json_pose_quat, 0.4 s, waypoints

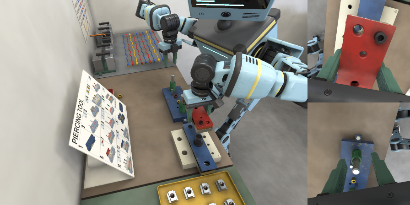R 370 -121 182, 0 1 -100, -100 3 0, 44. L 517 258 174, 0 1 -100, 93 -36 0, 56. Camera 885 596 681, -36 -66 -66, -85 53 -7
{"right": {"position": [0.370, -0.121, 0.182], "rotation": [0.001, -0.697, 0.717, 0.002], "gripper": 0.044}, "left": {"position": [0.517, 0.258, 0.174], "rotation": [0.005, -0.825, -0.566, -0.003], "gripper": 0.056}}

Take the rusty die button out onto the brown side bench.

{"right": {"position": [0.401, -0.036, 0.159], "rotation": [0.004, -0.653, 0.757, 0.003]}, "left": {"position": [0.516, 0.257, 0.179], "rotation": [0.004, -0.825, -0.566, -0.003], "gripper": 0.046}}
